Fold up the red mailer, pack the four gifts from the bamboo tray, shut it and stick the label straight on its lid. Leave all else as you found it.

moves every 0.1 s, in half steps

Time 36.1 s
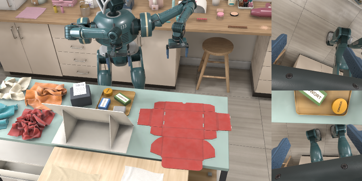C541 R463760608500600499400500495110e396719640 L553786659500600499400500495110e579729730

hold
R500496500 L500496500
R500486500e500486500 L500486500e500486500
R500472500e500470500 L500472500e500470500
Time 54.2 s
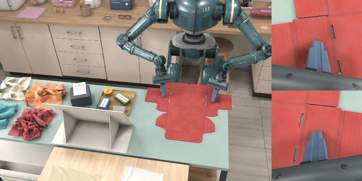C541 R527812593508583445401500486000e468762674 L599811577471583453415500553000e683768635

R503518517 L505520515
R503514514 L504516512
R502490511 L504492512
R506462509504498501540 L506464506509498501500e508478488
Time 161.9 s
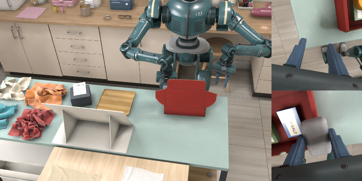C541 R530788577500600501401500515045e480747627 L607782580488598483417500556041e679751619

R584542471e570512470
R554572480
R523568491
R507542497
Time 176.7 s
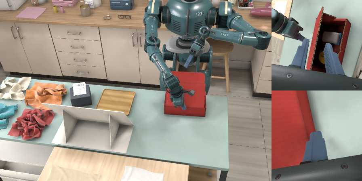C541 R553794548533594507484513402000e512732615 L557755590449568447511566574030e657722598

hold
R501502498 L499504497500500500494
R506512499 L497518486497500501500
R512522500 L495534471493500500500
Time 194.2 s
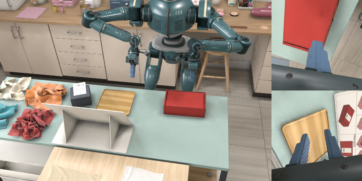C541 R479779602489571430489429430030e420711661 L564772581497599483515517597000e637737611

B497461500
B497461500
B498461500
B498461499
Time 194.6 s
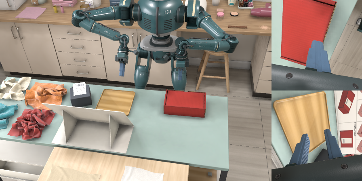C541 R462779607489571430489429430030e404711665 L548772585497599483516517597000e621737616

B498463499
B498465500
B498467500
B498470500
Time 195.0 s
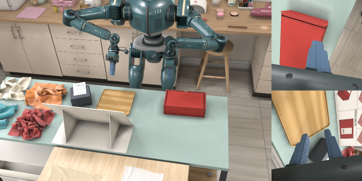C541 R448779610489571430489429430030e390711669 L533772589497599483516517597000e606737619

B498473500
B498476500
B498479500
B499483499
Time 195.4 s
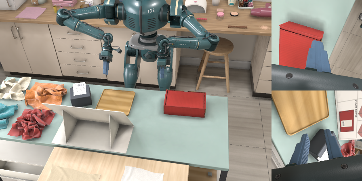C541 R439779613489571430489429430030e380711672 L524772591497599483516517597000e596737622

B499487499
B500492500
hold
hold
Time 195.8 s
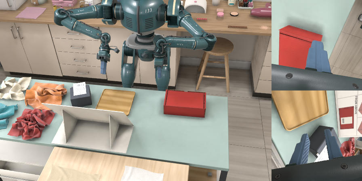C541 R436779614489571430489429430030e376711673 L521772592497599483516517597000e592737623

hold
hold
hold
R458498513504488498500
R415496528506476494500
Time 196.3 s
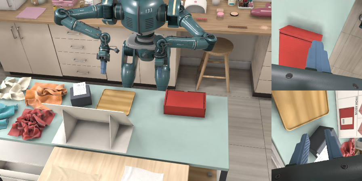C541 R436779614490571430490429430030e373711678 L521772592497599483516517597000e592737623

R398494536496476495500
R407492532484480499500
R409494529482482502500
R401496531486480503500e526570672 Le498500499
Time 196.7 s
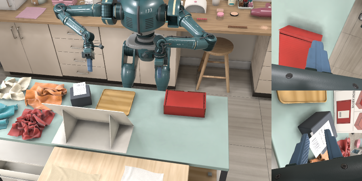C541 R412777621503567425501425433030e365724720 L521772592497599483516517597000e592737623

R399504529487478501500e533534632
R410524513478480500500e525502581
R433534497472486499500e511490531
R466524494481492500500e503494507
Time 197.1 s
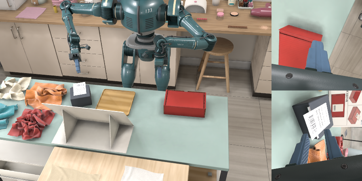C541 R394781624514555418508417445030e370728739 L521772592497599483516517597000e592737623

R488508500
R500498500
hold
hold
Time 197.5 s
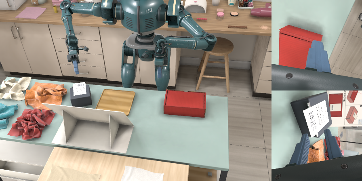C541 R392782624515553417509415448030e370727739 L521772592497599483516517597000e592737623

Re497490498
R500500500e495484489
Re493480488
Re495480489 Le500500500
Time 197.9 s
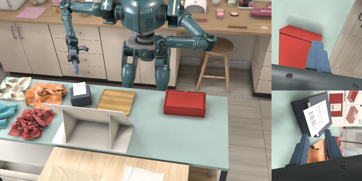C541 R392782624515553417509415448030e369725738 L521772592497599483516517597000e592737623

Re498484492
Re498484492 Le500502500
Re498480492
R500502500
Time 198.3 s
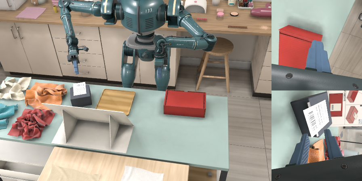C541 R392782624515553417509415448030e369721736 L521772592497599483516517597000e592737623

Re499486490
hold
Re499488490
hold
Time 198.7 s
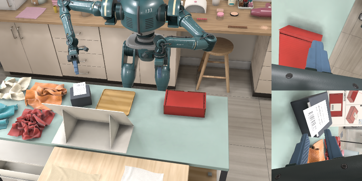C541 R392782624516553417509415448030e368718734 L521772592497599483516517597000e592737623

Re499488490
hold
Re499488490
hold
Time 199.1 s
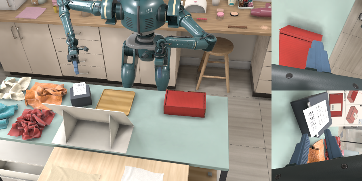C541 R392782624516553417509415448030e368716733 L521772592497599483516517597000e592737623

Re499486490
hold
Re499486490
R500498500499500502500
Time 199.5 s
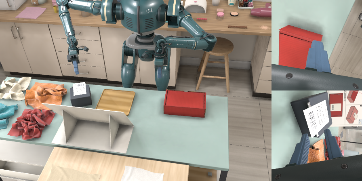C541 R392782624516553417509415448030e368713731 L521772592497599483516517597000e592737623

R500500500e499488494
Re499488490
hold
Re500490488
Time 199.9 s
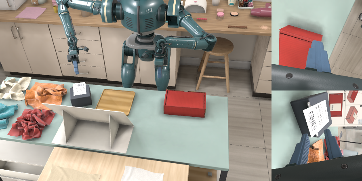C541 R392783624515553417510415448030e368711730 L521772592497599483516517597000e592737623

hold
Re499482490
R500500500500500500497
R497508501492502497500e498510503
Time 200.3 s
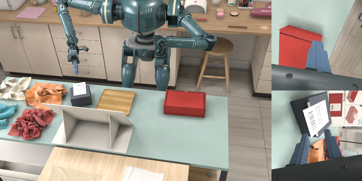C541 R392783624515553417510415448027e368708728 L521772592497599483516517597000e592737623

R498516496483502496500
R501520496478500497500
R503520495476498496500
R503522495476498496500
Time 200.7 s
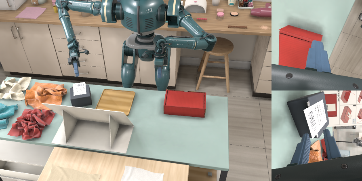C541 R392786623516540410508409460027e367717729 L521772592497599483516517597000e592737623

R504524493474498495500
R505532482459500492500
R506540468446500491497
R509532465459500492500
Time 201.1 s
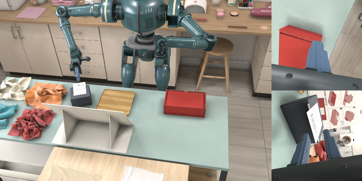C541 R393793619518513403503401487024e365731721 L521772592497599483516517597000e592737623

R506512468483500496500
R505498470
R504498472500500500476
R500500481
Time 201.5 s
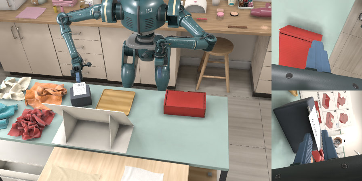C541 R395795613519505402501400495016e366738716 L521772592497599483516517597000e592737623

R500500493
hold
hold
hold
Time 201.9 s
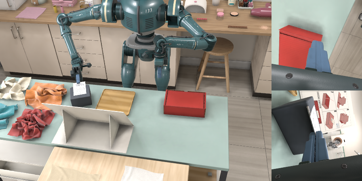C541 R395795612519505402501400495000e366739716 L521772592497599483516517597000e592737623

R500488507
R498474513
R498466513502500501500
R498464511
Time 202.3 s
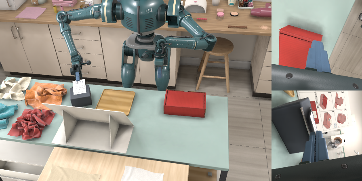C541 R395790614519506402501400495000e366735718 L521772592497599483516517597000e592737623

R497464508503500499500
R499464509
R500462512502500501500
R497460515502500501500
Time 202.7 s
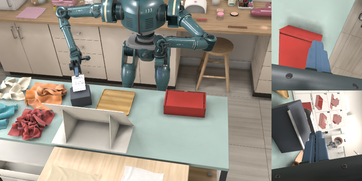C541 R394784615519507402501400493000e365728722 L521772592497599483516517597000e592737623

R498458518
R498462518503500499500
R498476511
hold
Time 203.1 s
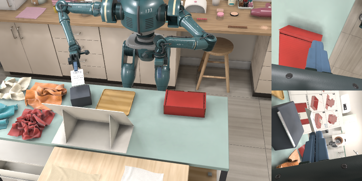C541 R394775619518509402501400491000e366721727 L521772592497599483516517597000e592737623

hold
R500500500
hold
B499504500
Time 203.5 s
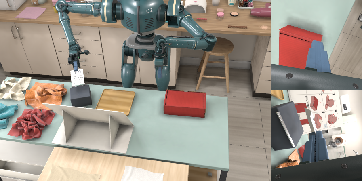C541 R394775619518509402501400491000e366721727 L521772592497599483516517597000e592737623

B498509500
B497516500
B496521500
B496527500
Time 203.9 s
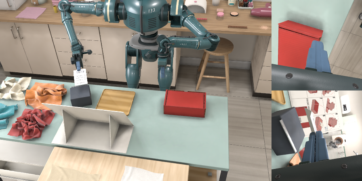C541 R398775619518509402501400491000e372721727 L526772592497599483516517597000e598737623

B495531500
B494534501
B493535501
B493536500
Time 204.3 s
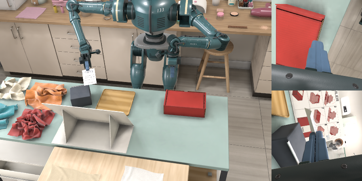C541 R414775619519509402501400491000e386721726 L542772592497599483516517597000e612737623

B494535500
B494533500
B495529500
B495525500
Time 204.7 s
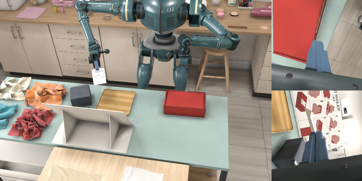C541 R428775619518509402501400491000e400721726 L556772591497599483516517597000e627737622

B496520500
B497514500
B499507500
hold
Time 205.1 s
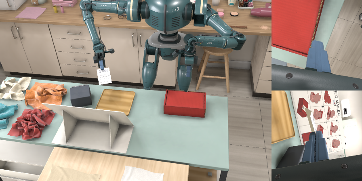C541 R435775619518509402501400491000e407721726 L562772592497599483516517597000e633737622

hold
hold
hold
hold
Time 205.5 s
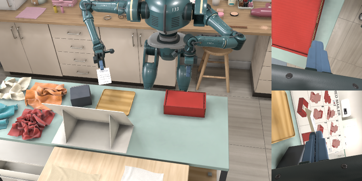C541 R434775618518509402501400491000e407721726 L562772591497599483516517597000e633737622

R540500490500504500500 L501508458506500499500
R579500478500506500500 L502516417511502498500
R600502472500508500500 L502520396514502497500
R597502473500508500500 L502518396513502499500
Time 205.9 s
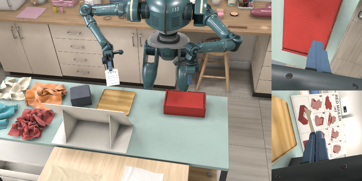C541 R450775614514508401501400492000e406728721 L563775575498600491517509598000e627737619

R597502476502508501500 L502518398511502498500
R599502474502508501500 L503518404511502498500
R597502473500508500500 L502512439
R596502474499508502500e529590419 L501504477
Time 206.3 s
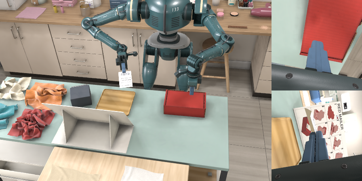C541 R471776609508509401500400491000e408745709 L563778559499600498518502598000e615735615

R596500477499508502500 L501498496498500499500
R597500476500508500500
R597502473500508500500
R597502473502508501500
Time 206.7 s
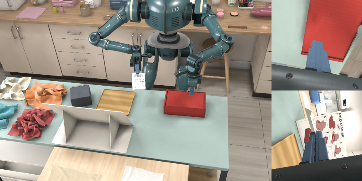C541 R492776604502508400500400492000e420764691 L563778559500600498518502598000e614735614

R599502474502508501500e589570420
R597502476500508500500e595560424
R596502474498508499500e602552433
R597502473500508500500e606544438
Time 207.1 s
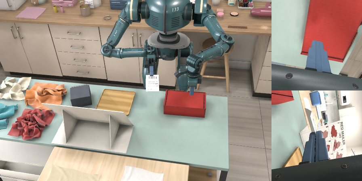C541 R512776599496508400500400492000e440778676 L563778559500600498518502598000e614735614

R597500473500508500500e608534444
R599500474500508500500e611526451
R597500476500508500500e611516458
R599502474500508500500e611508465
